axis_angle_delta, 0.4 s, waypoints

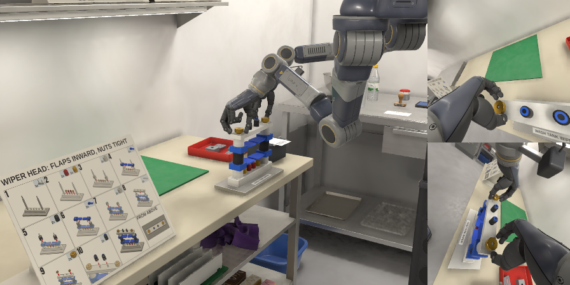R 532 -155 1088, 3 -1 -100, 33 94 0, 30, tips 16 28 123, 19 77 126, 6 68 124, -10 40 65, -21 39 58. L 523 29 1086, 0 0 -100, -83 -56 0, 38, tips 12 -19 125, 24 -71 125, 7 -73 126, -10 -40 66, -21 -40 59. Base. Camera -304 1421 1509, 53 -80 -28, -83 -55 0

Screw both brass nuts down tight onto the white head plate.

right position: -1.0 0.6 -0.1; rotation: 0.00 0.03 1.00 45.7; gripper: 2.3; thumb: -0.1 -0.5 0.1; index: 0.4 -0.8 0.0; middle: 0.0 0.2 0.1; ring: 0.0 -0.1 0.1; little: 0.0 0.0 0.1
left position: 0.0 0.1 0.1; rotation: 0.00 0.00 1.00 43.9; gripper: 2.9; thumb: 0.6 -0.8 -0.1; index: 0.0 0.0 0.0; middle: -0.1 0.3 -0.1; little: 0.0 0.0 0.0
base: 0.0 0.0 0.1
